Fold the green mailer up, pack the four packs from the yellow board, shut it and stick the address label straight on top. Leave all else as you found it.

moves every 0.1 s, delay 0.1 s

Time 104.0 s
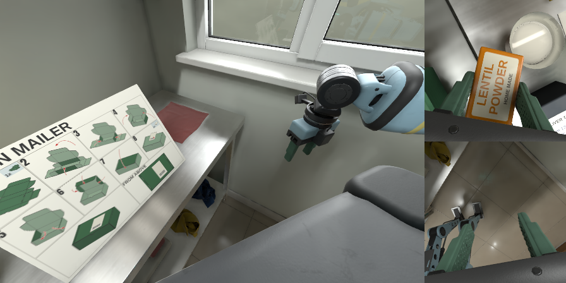C545 R563594328499600499593501537060e630542291 L364590230488595528591500541055e386553138 E478545

L486499447495482496500e530504476
L479498448494483495500e524501482
L475496450495483495500e519498487
L472496450495483496500e515497490
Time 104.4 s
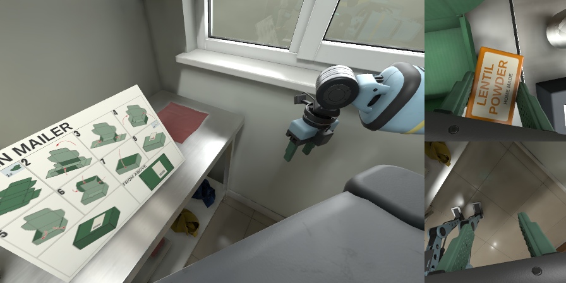C545 R562594329499600499593501537060e630542291 L357590207487597519577498564055e398554129 E478545

L472497450495484496500e511495493
L472497450495483496500e508493495
L474497453495484496500e504493497
L483497470496490498500e501495499
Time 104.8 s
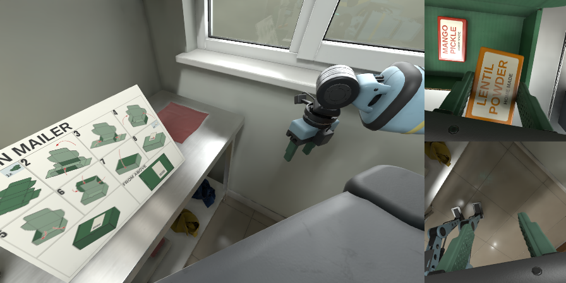C545 R563594328499600499593501537060e630542291 L346589188490599510561498580055e402552126 E478545

L493499489498496499500
hold
L500499501
L500500502500500501500
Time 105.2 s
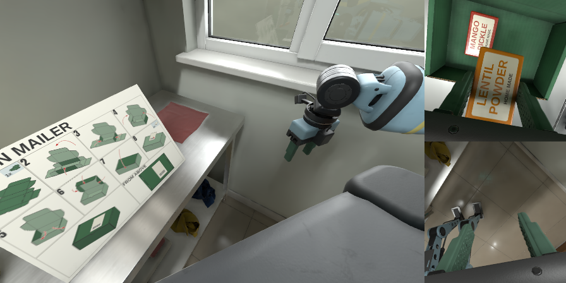C545 R563594328499600499593501537060e630542291 L342588180491599506553499585055e402551126 E478545

L497506509503500506500
L493513518507500511500
L492516522509500514500
L492516523509500515500e511519497
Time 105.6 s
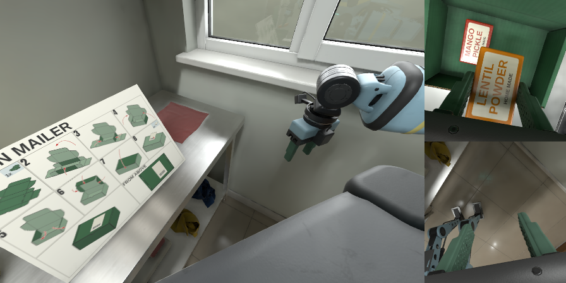C545 R563594328499600499593501537060e630542291 L340591184483598511553500585055e404553125 E478545

L492516523509501515500e511521498
L493517521509501514500e513521498
L496526514506500509500e511518499
L498534507e506515501
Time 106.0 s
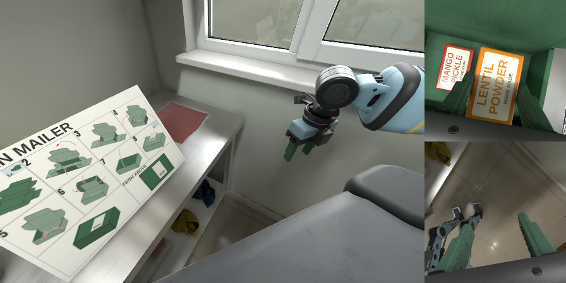C545 R563594329499600499593501537060e630542291 L337600195461589524553500585055e409563124 E478545

L499538502e504508500
L500538500e500493498
L501529499e498486497
L501519499e496484498
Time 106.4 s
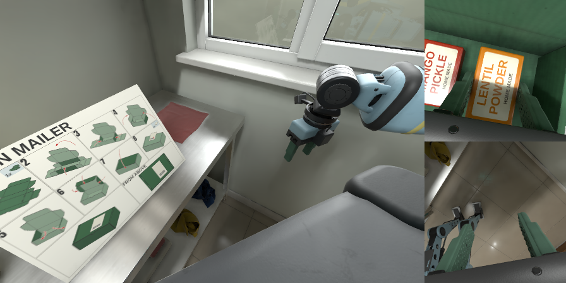C545 R563594328499600499593501537060e630542291 L336614196460588525553500585055e410564124 E478545

L501510500e497490499
L500503500e499495499
hold
hold
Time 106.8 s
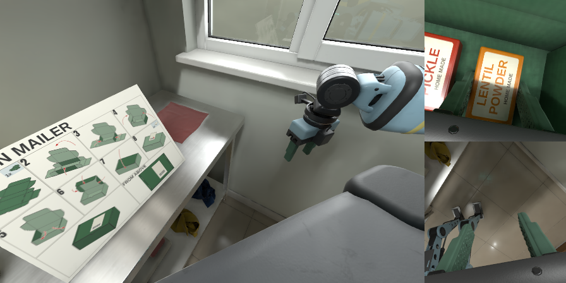C545 R562594329499600499593501537060e630542291 L336619196460588525553500585055e408559124 E478545

L499502500500500500514
L499502500500500500512
hold
hold
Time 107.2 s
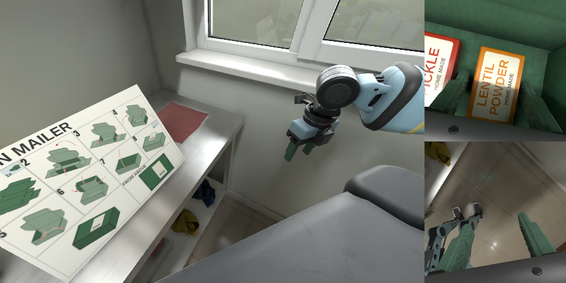C545 R563594328499600499593501537060e630542291 L336620196460588525553500585067e408559124 E478545

L500497500
L500478500
L501457500500500500535e502488497
L504449503500501500500e501489498
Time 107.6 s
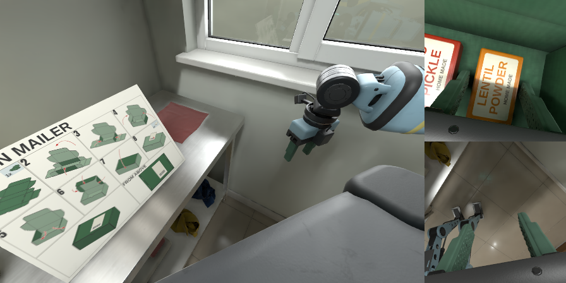C545 R563594328499600499593501537060e630542291 L336613196460588525553500585067e409556123 E478545

L507452507499503499500e496488500
L517467518497509498500e491488503
L527483530497515497500e487491506
L533493535496518496500e483493508
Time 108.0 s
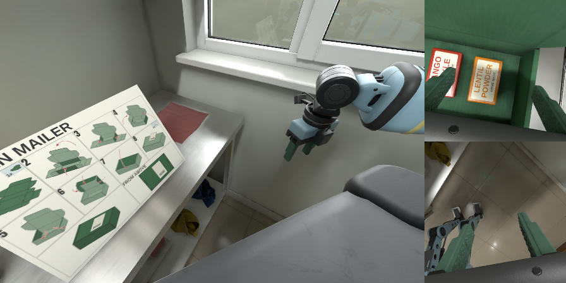C545 R563594328499600499593501537060e630542291 L342596201464590526561501579102e406552124 E478545

L535494536496518496500e479493511
L533494536496518495500e475493514
L531495537496518495500e471494518
L524495538496518496500e466495525
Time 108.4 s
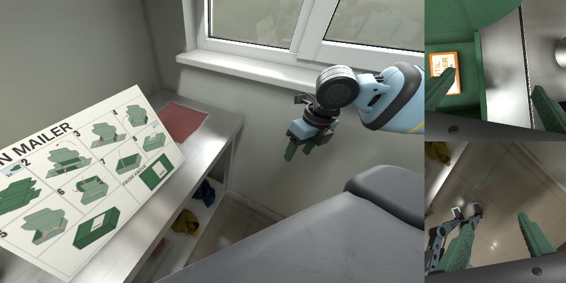C545 R562594329499600499593501537060e630542291 L357593217478593529580501560102e395549130 E478545

L517496540496519497500e463495530
L508497543498519498500e463495534
L500497546499519499500e464495537
L491498548500519500500e466494541
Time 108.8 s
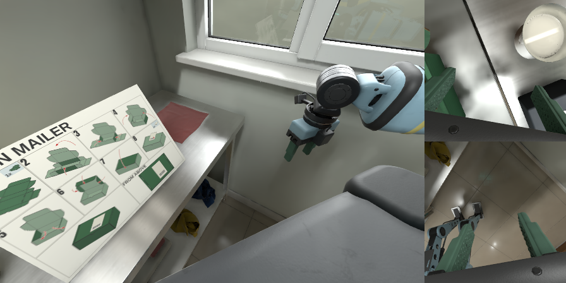C545 R563594328499600499593501537060e630542291 L363591232488595529592500538102e383547141 E478545

L484499550500519500500e468495544
L483499550501519500500e472496547
L484500550501519500500
L488502547500518500500
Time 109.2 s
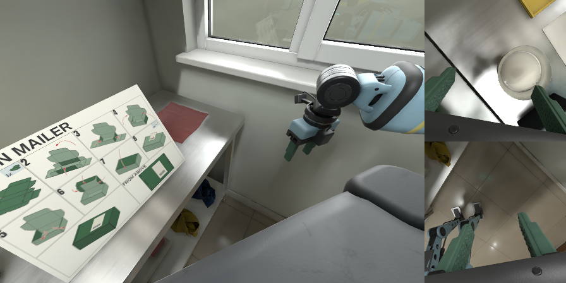C545 R562594329499600500593501537060e630542291 L358590254497595531599500510102e369545160 E478545

L492501543500518500500
L494502540501519501500
L496503539501519501500
L499504539500519500500
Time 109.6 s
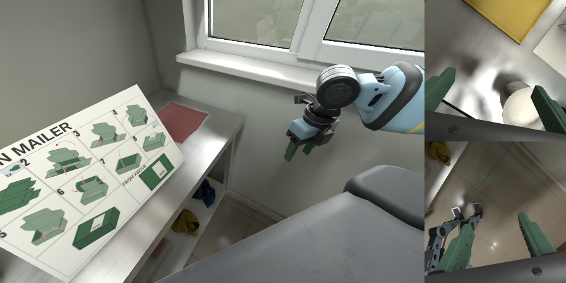C545 R563594328499600499593501537060e630542291 L354591275507595530598500478102e361544185 E478545

L503503540500518500500e496496541
L508504542503515499500
L513503546505512498500
L520506548506509497500
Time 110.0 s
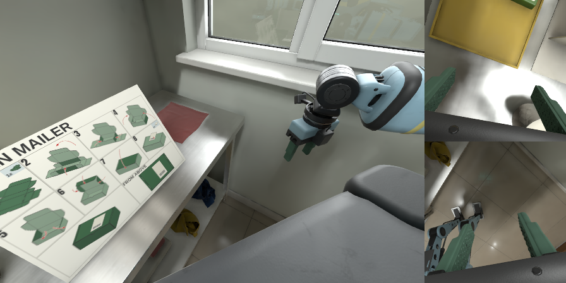C545 R562594329499600500593501537060e630542291 L355593291515595529590500456102e360543199 E478545

L525505549507506497500
L528505549508505496500
L529504546508505496500e507504534
L519503529505503497500
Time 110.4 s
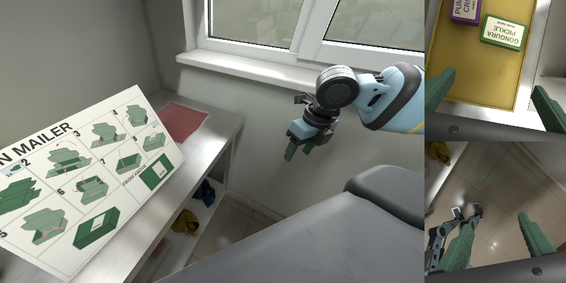C545 R562594329499600499593501537060e630542291 L367595315525590537584500445102e362546219 E478545

L506500511
hold
L499500499
hold
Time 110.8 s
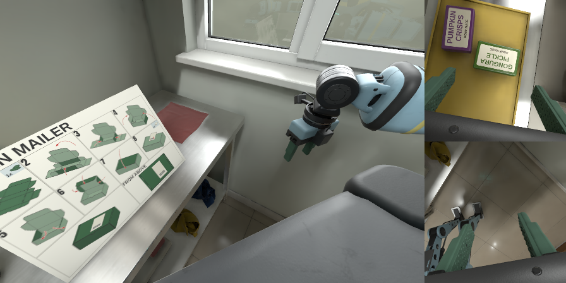C545 R562594329499600499593501537060e630542291 L370596320527588539583500444102e363546222 E478545

hold
L504517504500500501500
L508534509
L510540512
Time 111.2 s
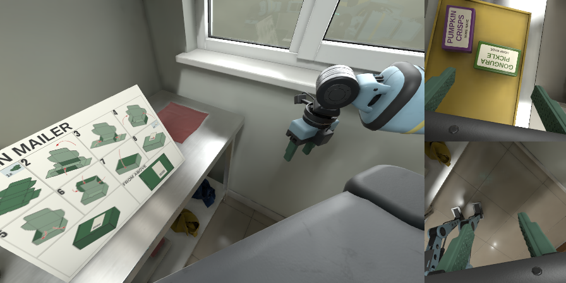C545 R562594329499600499593501537060e630542291 L372601321526588539583500444102e364549224 E478545

L510535513
L508529511
L506522508e504506511
L504511505
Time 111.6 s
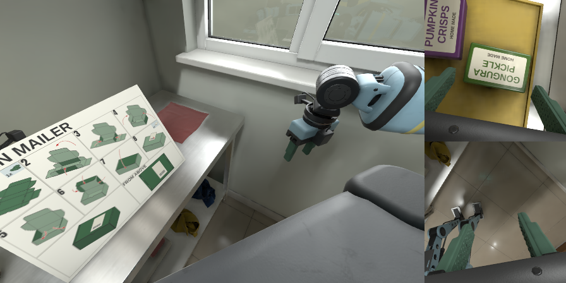C545 R562594329499600499593501537060e630542291 L375615326526588539583500444102e366554229 E478545

L501503502
hold
L500500499500500500478
hold
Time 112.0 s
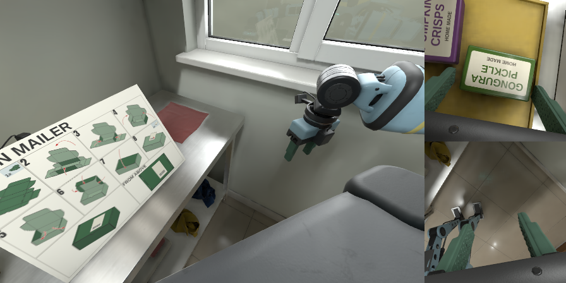C545 R563594328499600499593501537060e630542291 L376616327526588539583500444102e366554229 E478545

hold
hold
L500497500
L499482498500500500491
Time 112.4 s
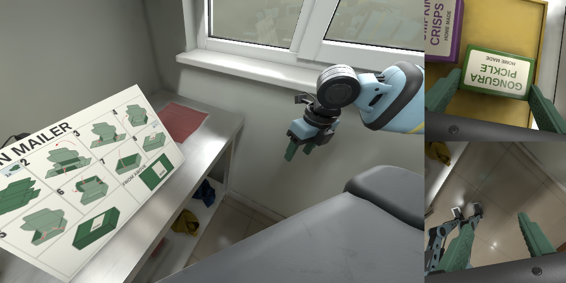C545 R563594328499600499593501537060e630542291 L376617327526588539583500444088e366554229 E478545

L496464495
L491457488
L489462483
L492478488
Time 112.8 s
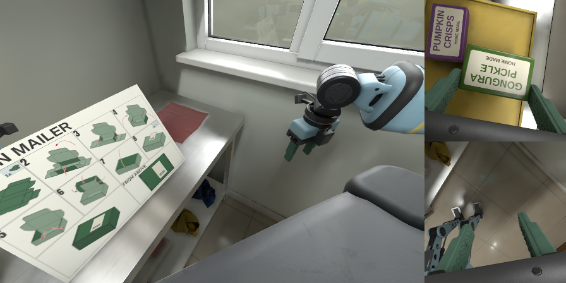C545 R563594328499600499593501537060e630542291 L373602323526588539583501444087e364548223 E478545

L498493496
hold
hold
L487496480497499502500
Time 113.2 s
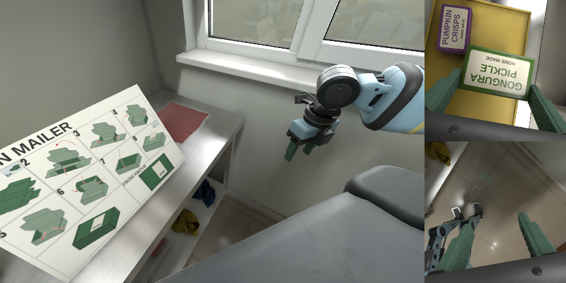C545 R563594328499600499593501537060e630542291 L372599321526588539583500444087e363547222 E478545

L474492459494498504500e493490470
L469490450494498504500e492489464
L471490451494499504500e494492466
L475493449493499504500e496496464
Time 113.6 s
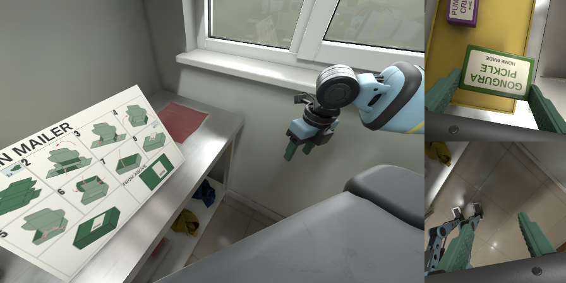C545 R562594329499600500593501537060e630542291 L363596308521592534584501446087e361545212 E478545

L480490449494499503500
L487493446496499502500
L494494445
L500494445
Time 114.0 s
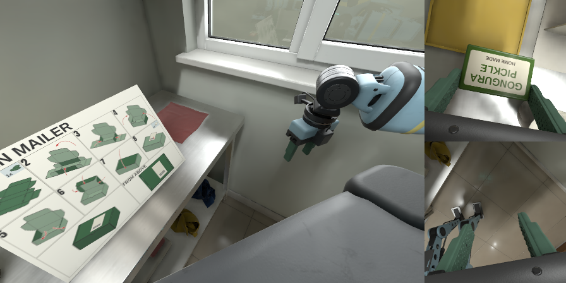C545 R562594329499600499593501537060e630542291 L354593282515595527585501447087e360544188 E478545

L506496445
L510497446
L513498446
L516499447e522506450
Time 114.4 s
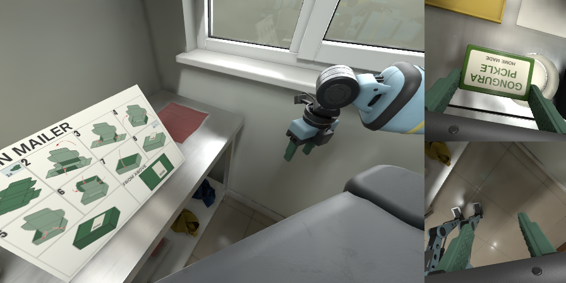C545 R562594329499600499593501537060e630542291 L357591258515595527585501447087e367544165 E478545

L518500448
L516501447
L511500446
L501499445498500500500e534506461
